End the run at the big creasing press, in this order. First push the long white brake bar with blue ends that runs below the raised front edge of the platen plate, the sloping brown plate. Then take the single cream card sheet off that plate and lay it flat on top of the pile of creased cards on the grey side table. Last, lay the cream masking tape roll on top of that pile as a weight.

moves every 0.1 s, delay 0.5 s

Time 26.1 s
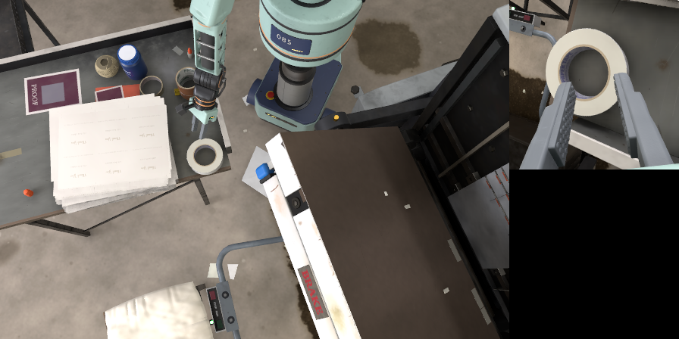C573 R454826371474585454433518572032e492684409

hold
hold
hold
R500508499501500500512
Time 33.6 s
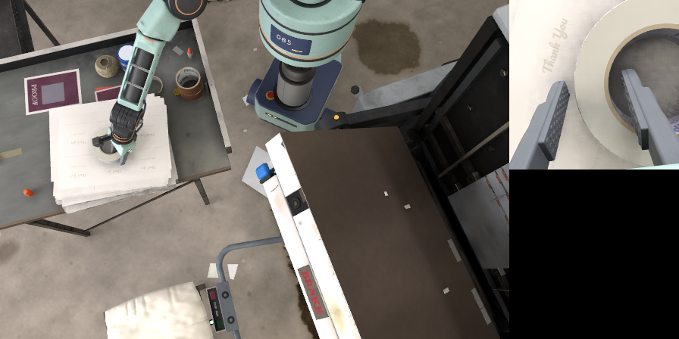C573 R384837360463589473442500581044e453725434

R526445521
R525449520
R522458515
R516469512
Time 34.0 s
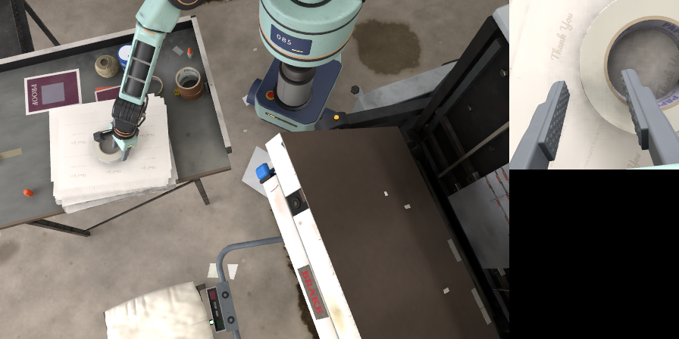C573 R388827363463589473442500581044e455710436

hold
R504492504
hold
hold
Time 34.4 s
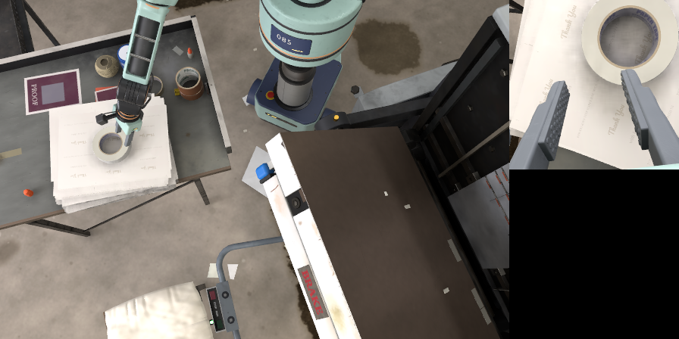C573 R396808370463589473442500581044e460690440

hold
hold
hold
hold
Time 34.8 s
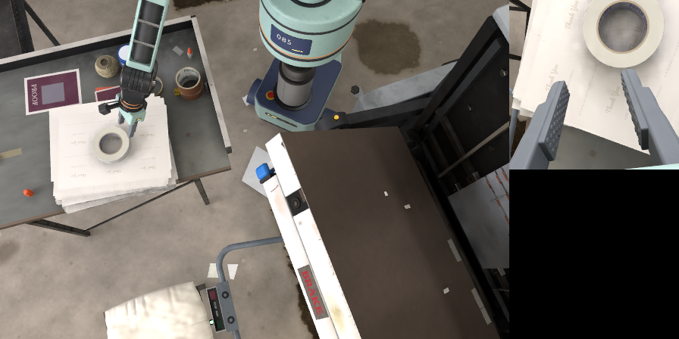C573 R399804372463589473442500581044e462685442

hold
hold
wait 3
R501498501
R500499500
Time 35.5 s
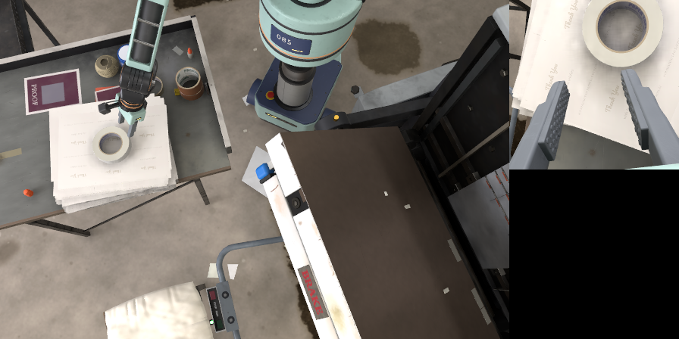C573 R399804372463589473442500581044e462685442

R501500498
hold
hold
hold
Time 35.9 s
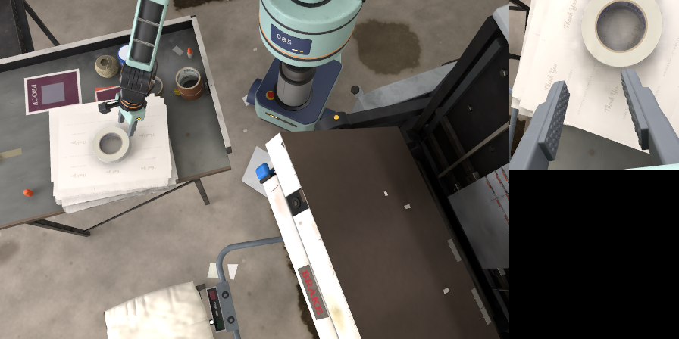C573 R399804372463589473442500581044e462685443

hold
hold
hold
hold
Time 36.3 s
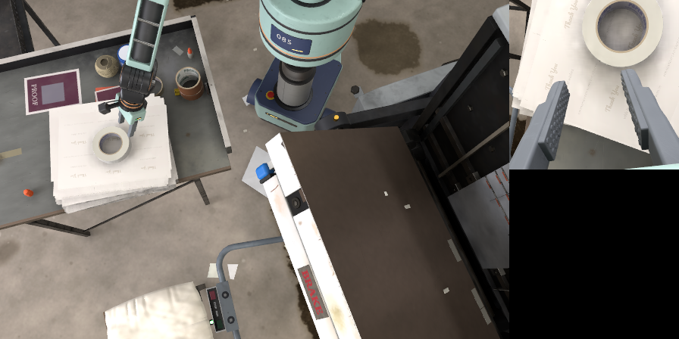C573 R399804372463589473442500581044e462685442

hold
hold
hold
hold
hold
hold
hold
hold
hold
hold
hold
hold
hold
hold
hold
hold
hold
R500499502
hold
hold
R499499502
R499499501
hold
hold
hold
hold
hold
hold
hold
hold
hold
hold
hold
hold
hold
hold
hold
R501499501
R501499500
hold
R501499498
hold
hold
hold
R500500502
hold
hold
R500499501
hold
hold
hold
hold
hold
hold
hold
hold
hold
hold
hold
hold
hold
hold
hold
hold
R500500500
R499500500
hold
hold
hold
hold
hold
hold
hold
hold
hold
hold
hold
hold
hold
hold
hold
hold
hold
hold
hold
hold
R501499501
hold
R501500499
R501499499
R501499499
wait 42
done
